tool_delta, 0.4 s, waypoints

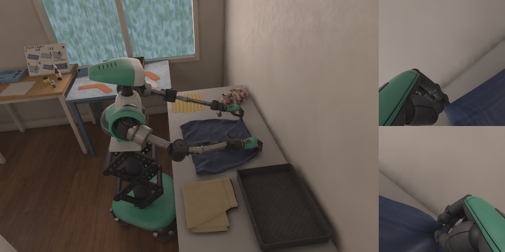R 354 1128 1165, 53 83 16, 80 -55 22, 1, tips 16 45 122, 23 61 126, 4 60 125, -12 53 122, -27 55 109. L 309 1136 1505, 54 84 0, -84 54 2, 0, tips 15 -58 117, 22 -46 123, 4 -51 124, -12 -47 122, -28 -50 109. Base. Camera 1173, -4 62 78, 100 6 0

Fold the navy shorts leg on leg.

R497497502500500500499t502521490i498484493m501492496l500500500 L496501504t504491494i498507496m501505498r500500500l500500500
